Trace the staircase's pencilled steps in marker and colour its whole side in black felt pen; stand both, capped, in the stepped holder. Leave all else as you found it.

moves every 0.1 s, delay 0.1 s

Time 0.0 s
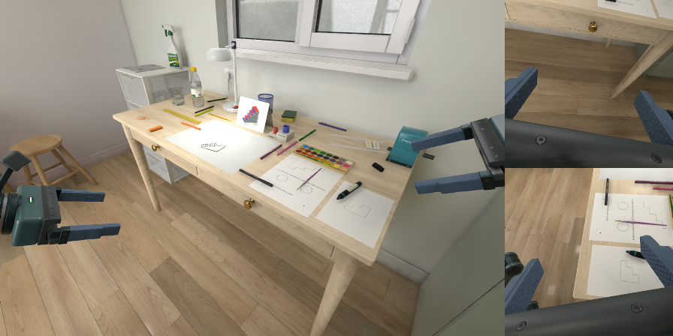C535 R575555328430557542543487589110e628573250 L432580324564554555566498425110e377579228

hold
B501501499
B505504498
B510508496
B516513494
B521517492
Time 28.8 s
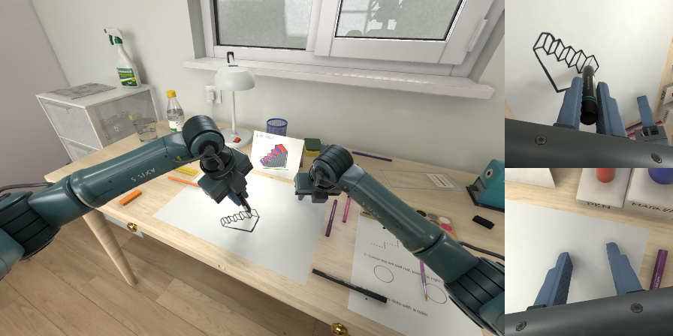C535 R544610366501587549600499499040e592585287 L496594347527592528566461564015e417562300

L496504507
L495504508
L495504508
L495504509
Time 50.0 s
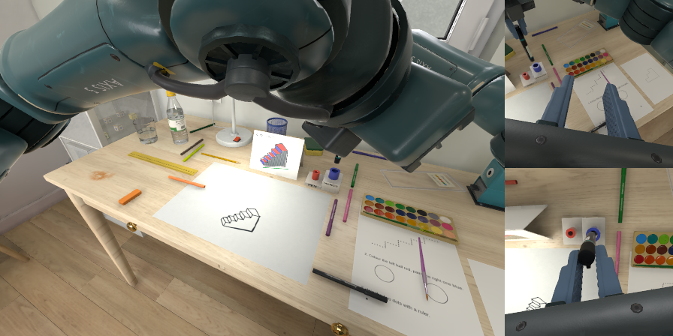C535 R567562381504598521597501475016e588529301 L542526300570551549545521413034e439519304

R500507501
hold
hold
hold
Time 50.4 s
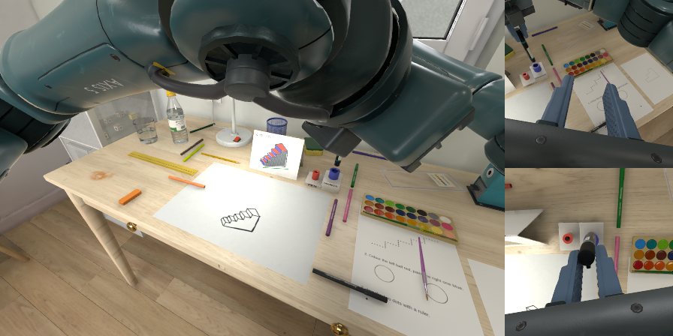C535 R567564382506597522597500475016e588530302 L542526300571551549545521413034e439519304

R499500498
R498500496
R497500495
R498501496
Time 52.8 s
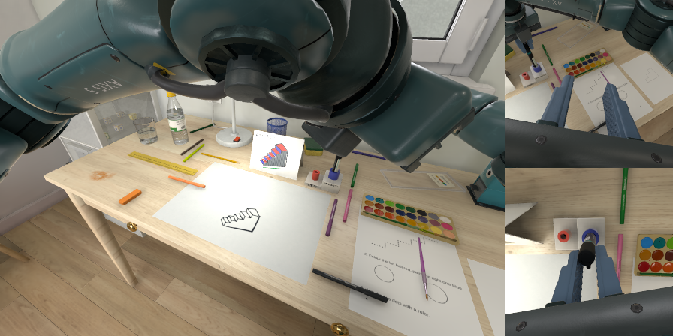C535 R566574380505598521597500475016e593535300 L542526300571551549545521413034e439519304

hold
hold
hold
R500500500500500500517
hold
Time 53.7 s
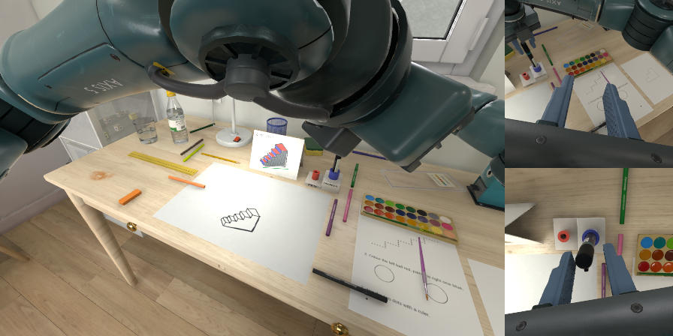C535 R565574380505598521597500475033e592535300 L542526300571551549545521413034e439519304

R500492500
R500485497500499500500
R499480493500498500500
R499481483501495501500
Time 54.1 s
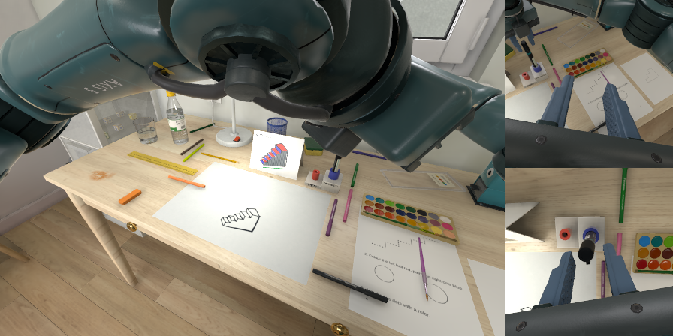C535 R565569378505598521597500476033e593533300 L542526300571551549545521413034e439519304

R498486471501491501500
R498498458501487502500
R495509448501483503500
R495520442501479503500
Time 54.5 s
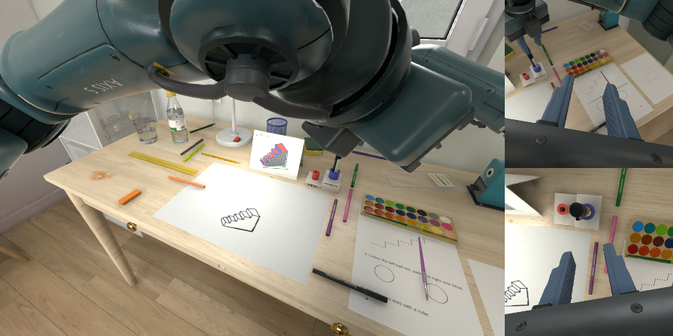C535 R564567363498597524600503494033e608535291 L542526300571551549545521413034e439519304

R495525439501475502500
R495529440501473502500
R494532440501471502500
R495535442502469502500
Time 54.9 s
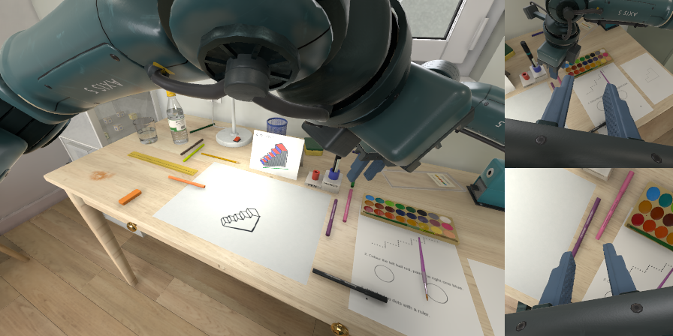C535 R562578338487596523595506531033e623543276 L542526300571551549545521413034e439519304

R496537443503467502500
R497539444503466502500
R499539446504466501500
R501537450504469500500
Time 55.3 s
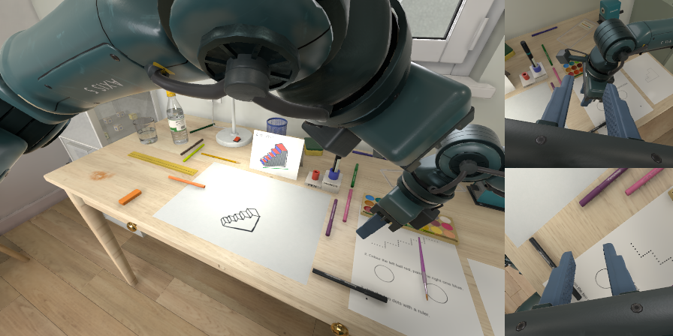C535 R561594315474595519570505572033e633547257 L542526300571551549545521413034e439519304

R503532456504474500500
R503524466504480500500
R503516476503486500500
R502509487502492500500
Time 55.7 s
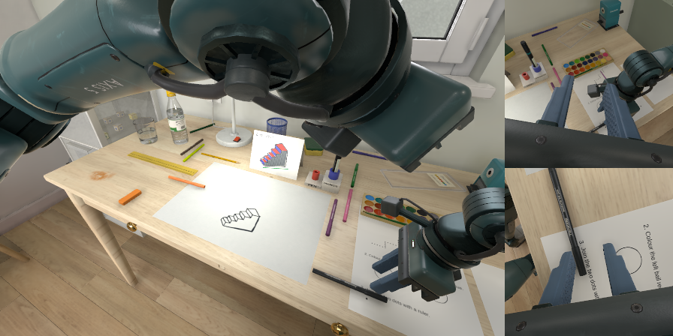C535 R562604301469594516547500588033e636547245 L542526300571551549545521413034e439519304

R501504495
hold
hold
hold
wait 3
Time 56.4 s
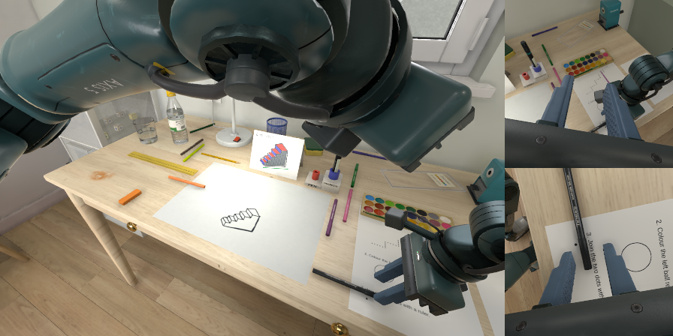C535 R562605298468594516543499590033e637546242 L542526300571551549545521413034e439519304

R500501499
R499503498
R498504497500501500500
R497504497
R498505498500501500500
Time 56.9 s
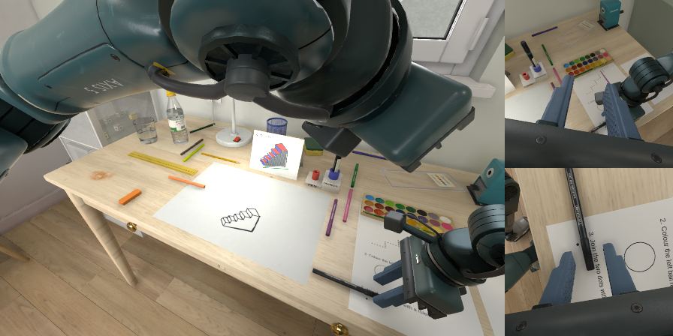C535 R561607297469594516543499590033e637546242 L542526300571551549545521413034e439519304

R499506499
R500506500
R501506500
R501506500
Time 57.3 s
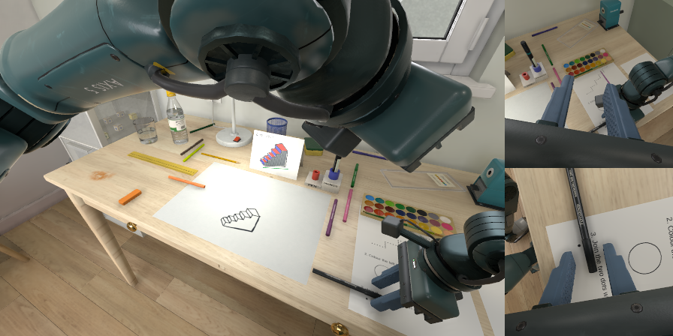C535 R561609297469594516544499590033e637547242 L542526300571551549545521413034e439519304

R500506500
R500500500
hold
hold
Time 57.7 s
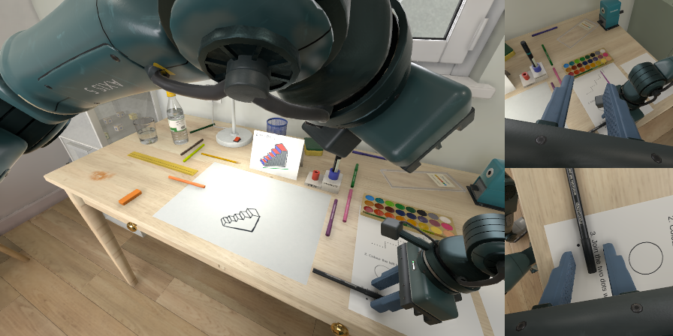C535 R561609297469594516544500590033e637547242 L542526300571551549545521413034e439519304

hold
hold
hold
hold
R500499500500500500467
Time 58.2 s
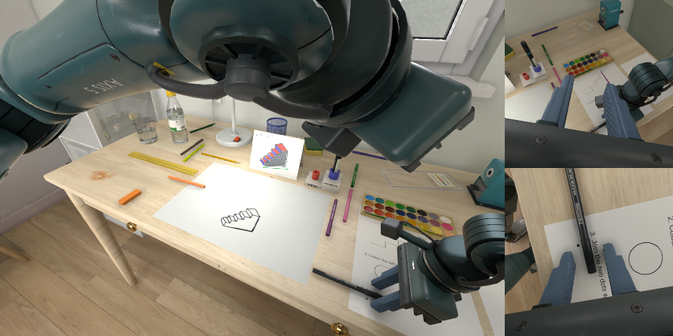C535 R561609297469594516544499590033e637547242 L542526300571551549545521413034e439519304

hold
hold
hold
hold
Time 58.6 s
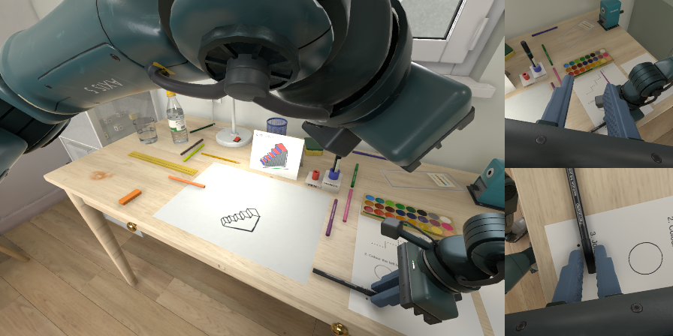C535 R561609297469594516544499590010e637547242 L542526300571551549545521413034e439519304

hold
R500499500
R500495500
R500489500
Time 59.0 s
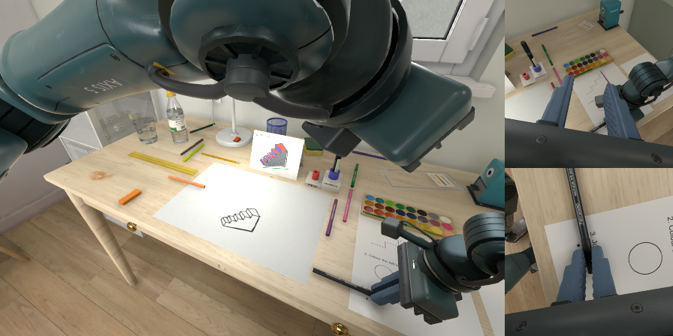C535 R561609297469594516544499590009e637547242 L542526300571551549545521413034e439519304

R500484500
R500482500
R500488499
hold
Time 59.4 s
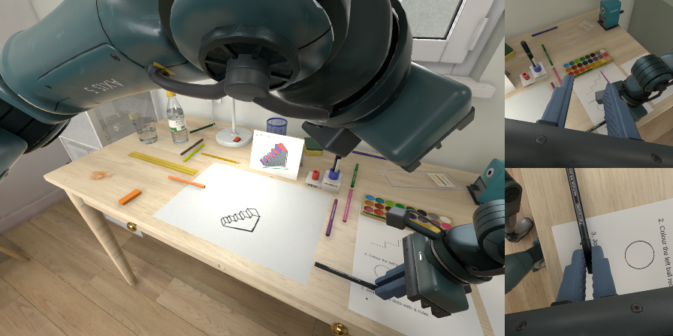C535 R561602297469594516544499590009e637545241 L542526300571551549545521413034e439519304

hold
R500500500
R500499501 L499500501500500500496
R497495504499499501500 L496501504500502499500
R494490508498498502500 L492503509501505499500
R489482515496497504500 L485505517502509498500
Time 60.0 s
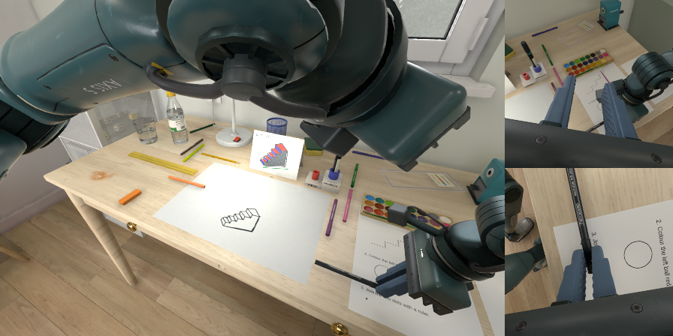C535 R561601298468594515544500590009e637545242 L541526300571551548544521413030e437520304

R485474520495496506500 L480507523502512497500
R481468525494494507500 L475509528503515496500
R480465527494494508500 L473510530503517495500
R480465527494494508500 L472509530503517495500
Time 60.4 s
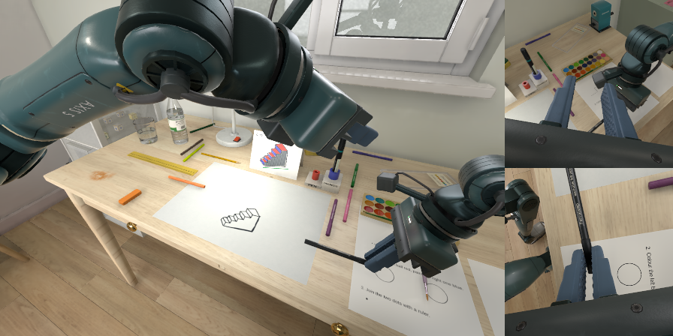C535 R555591305461592507538509592009e634547253 L534528309580546538530522407030e423532304

R481466525494494507500 L474509528503516496500
R482468524494494507500 L475508527504515496500
R483469524494495507500e482494532 L475508526503515496500
R483469524495495507500 L475508526503515496500
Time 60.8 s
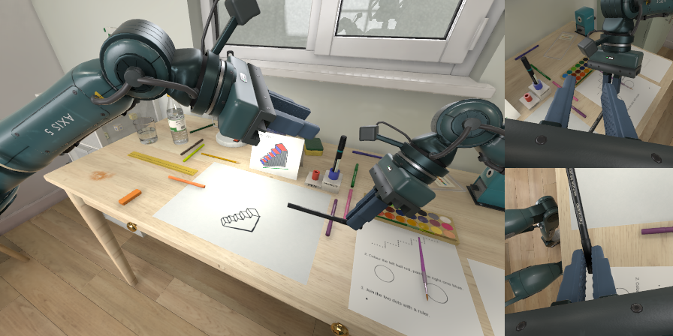C535 R547577316451587495528522594009e627548269 L522532321590539520511525404030e409547299

R482467524495495507500 L474508526503516496500
R481465526494494508500 L472510527504517496500
R480464527493494508500 L471510528504518495500
R481466526494494508500 L473509527504516495500
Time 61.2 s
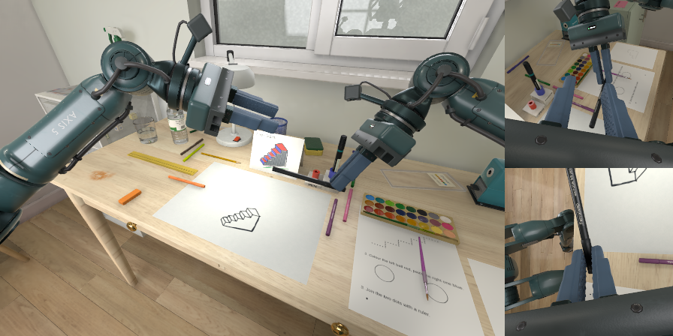C535 R539561328442579482516533593009e614543286 L510536334595533499489530405030e409559296

R483469523495495507500 L475508524503514496500
R488477517496497505500 L481506518503511497500
R492485512497498503500 L488504512502508498500
R496492506499499502500 L494502506
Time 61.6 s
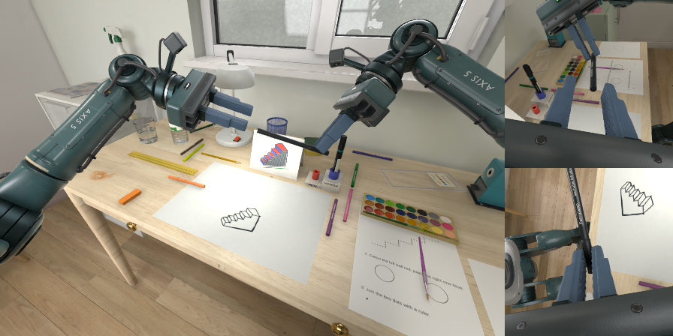C535 R533550336437573473508541591009e606540293 L501539343595528484474534410030e413561298

hold
hold
hold
hold
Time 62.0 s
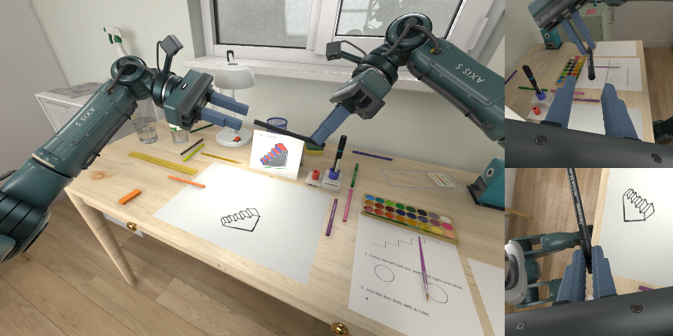C535 R531548337436572472506541591009e603540295 L499539344594527481472535411030e414560299

hold
L504500499
L508501497
L515502495
L521504494
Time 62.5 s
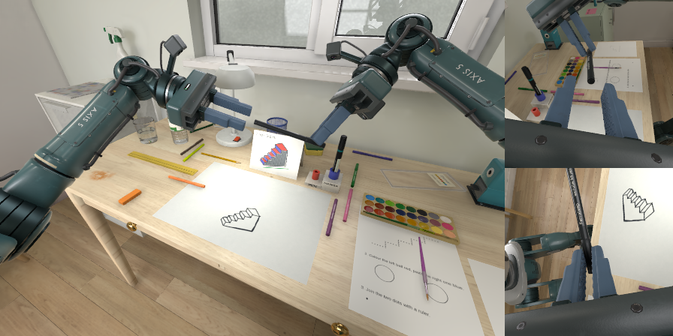C535 R531548337436572472506541591009e603540295 L501539343594527481472535411030e414560299

L528506493
L533509493
L533510493
L530508494
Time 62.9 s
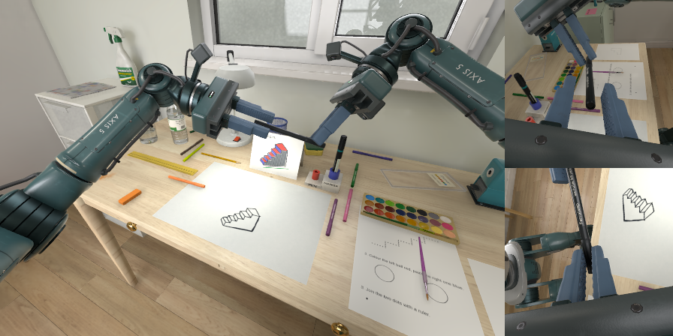C535 R531549337436572472506542591009e603540295 L515543340594527481472535411030e420563301

L521506496
L512503498
L505502499
hold
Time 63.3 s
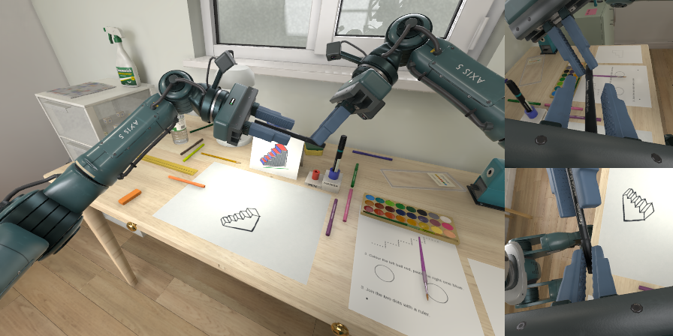C535 R531548337436572472506541591009e603540295 L521544339594527481472535411030e424563302

L500500500
hold
L500500500
L502501500
L504501499
L506502499
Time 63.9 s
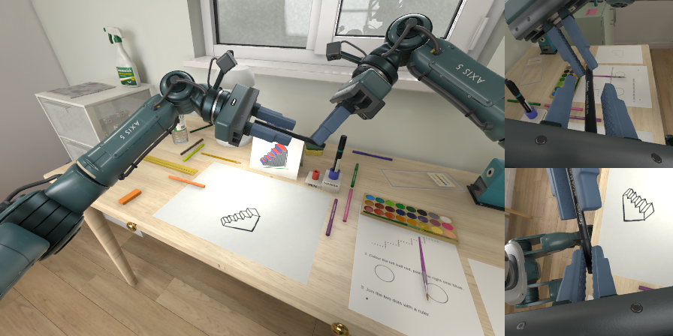C535 R532548337436572472506541591009e603540295 L522545339594527481472535411030e424564302

L506502499
L506502499
L505501499
L506501498
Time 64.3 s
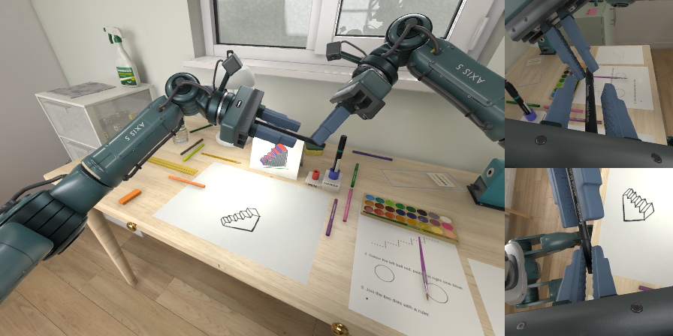C535 R531548337436572472506541591009e603540295 L524545339594527481472535411030e425564302

L499500500
hold
hold
hold
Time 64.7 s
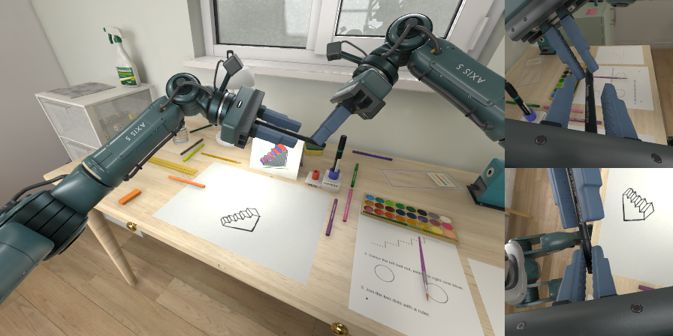C535 R532548337436572472506541591009e603540295 L524545339594527481472535411030e425564302

hold
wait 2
L500500500500500500470
hold
hold
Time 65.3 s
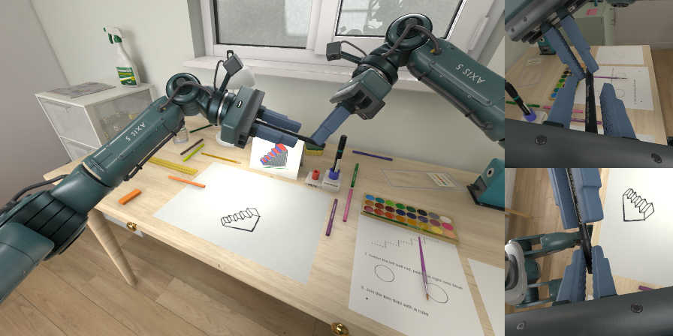C535 R531548337436572472506541591009e603540295 L524545339594527481472535411019e425564302

hold
hold
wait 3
L497499501
L492497502
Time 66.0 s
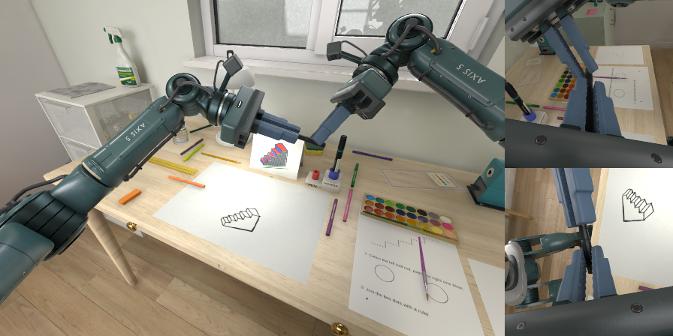C535 R532548338436572472507541591009e603540295 L524545338594527481472535411008e425564302

L486496503
L481494504
L475493506
L472492508
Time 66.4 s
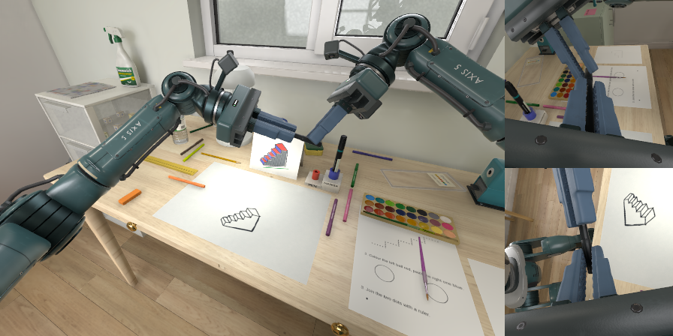C535 R529548337435570472506541591009e603540295 L521544338594527480471535411008e422563301

L480494505
hold
hold
hold
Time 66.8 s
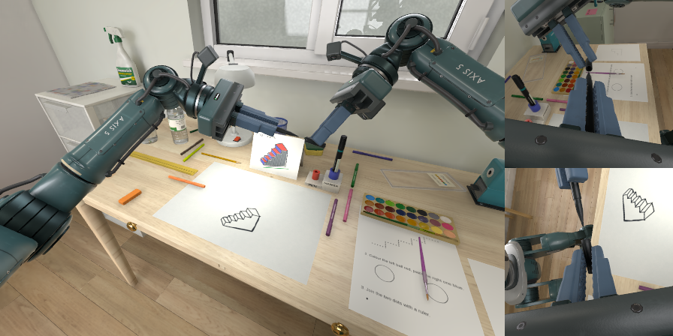C535 R532549337436572472506541591009e603540295 L514543340594527481472535411008e420563301

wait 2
R504505505502502498500 L497504501503501502500
R509511510505504495500 L493509502506502505500
R516520518509507491500 L488517503510503509500
R519529524513510488500 L484524503514504513500
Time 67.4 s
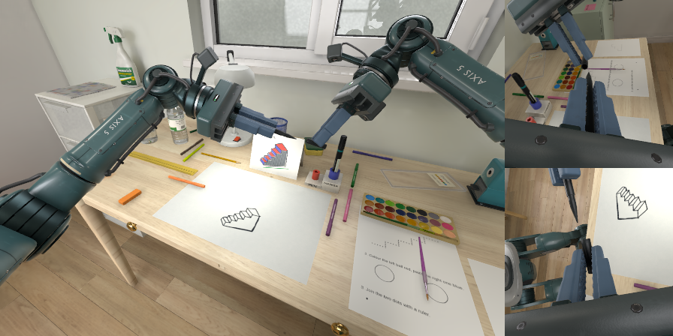C535 R533551339438575476510538592009e604540294 L513544341593531481470538412008e419562301

R521539530517513485500 L480531504518505518500
R520546534520516482500 L478535505521507522500
R516550533521517482500 L479535505522507523500
R512553531521518482500 L481537505522507524500
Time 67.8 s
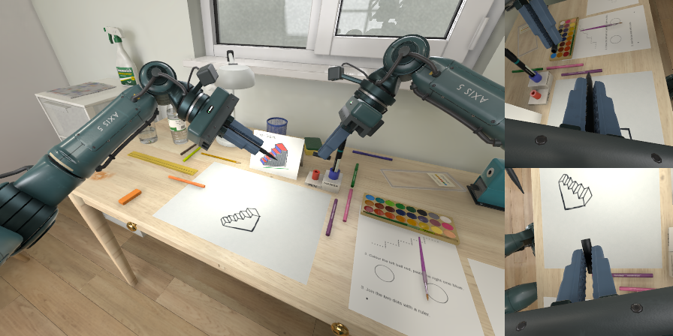C535 R542568353457590508535508593009e610542290 L504558343579560486450549429008e415557300

R509555528520517483500 L484538504522506525500
R508555525519517484500 L486538504521506525500
R507550521517515486500 L489535503518504522500
R506542517515512489500 L492530502515503519500
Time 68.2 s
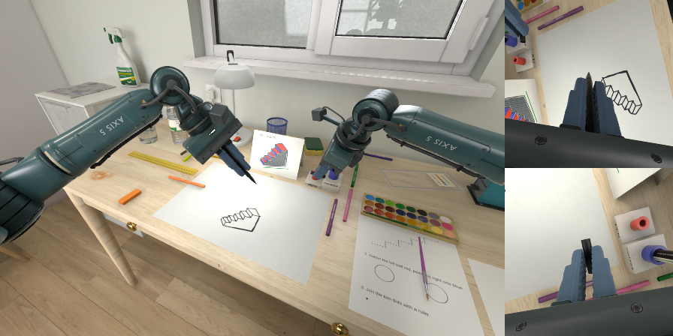C535 R546588363482591538552476582009e610546290 L498572344556583501430548447008e414554300

R505531513511509492500 L494523501511502514500
R504520508507506495500 L496516500508501509500
R503510504503503497500 L498508500504501504500
hold
